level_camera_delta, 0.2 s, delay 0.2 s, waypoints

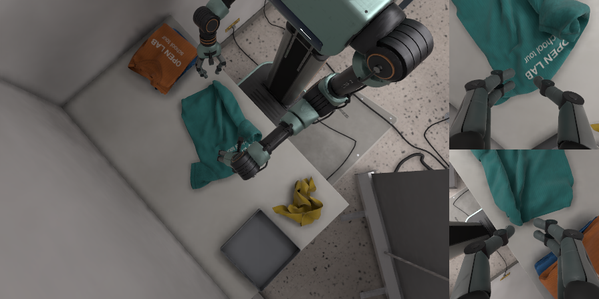R -50 1218 438, 3 90 -44, -98 -5 -18, 30, tips 0 -24 145, 12 23 147, -12 23 147. L 28 1202 97, -17 97 19, 97 20 -17, 30, tips 0 24 145, 12 -23 147, -12 -23 147. Base. Camera 1322, 0 99 10, 100 0 0

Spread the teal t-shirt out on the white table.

R498508500507505501499t500500500i500501500m500501500 L476522496507479484499t500500500i500500500m500500500 B501500500
